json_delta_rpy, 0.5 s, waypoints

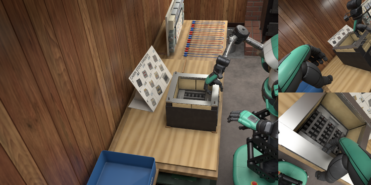R 413 89 214, -35 -4 -94, 94 -3 -35, 58, tips 15 10 124, 24 83 125, 6 82 125, -10 41 60, -22 40 54. L 297 463 337, 48 -33 -82, -67 46 -58, 42, tips 15 -18 125, 22 -75 126, 4 -75 125, -13 -76 122, -28 -77 109. Base. Camera 397 1483 1360, 26 -73 -63, -96 -25 -11

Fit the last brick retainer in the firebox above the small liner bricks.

{"right": {"position": {"x": 9.3, "y": -0.7, "z": 12.8}, "rotation": {"roll": 0.0, "pitch": 0.0, "yaw": 0.2}, "grip": 0.70, "thumb": {"thumb_x": 0.0, "thumb_y": -4.8, "thumb_z": -0.1}, "index": {"index_x": 0.0, "index_y": 5.0, "index_z": -0.1}, "middle": {"middle_x": 0.0, "middle_y": 6.6, "middle_z": -0.1}, "ring": {"ring_x": 0.0, "ring_y": -0.7, "ring_z": 4.3}, "little": {"little_x": 0.9, "little_y": -0.9, "little_z": 3.0}}, "left": {"position": {"x": 0.1, "y": -0.3, "z": 0.2}, "rotation": {"roll": -0.2, "pitch": 0.4, "yaw": -0.1}, "thumb": {"thumb_x": 0.0, "thumb_y": -0.1, "thumb_z": 0.0}, "index": {"index_x": -0.1, "index_y": 0.5, "index_z": 0.0}, "middle": {"middle_x": 0.0, "middle_y": 0.4, "middle_z": -0.1}, "ring": {"ring_x": 0.0, "ring_y": 0.5, "ring_z": -0.1}, "little": {"little_x": -0.1, "little_y": 0.3, "little_z": 0.0}}, "base": {"forward": -0.1, "left": 0.1, "turn_left": 0.0}}
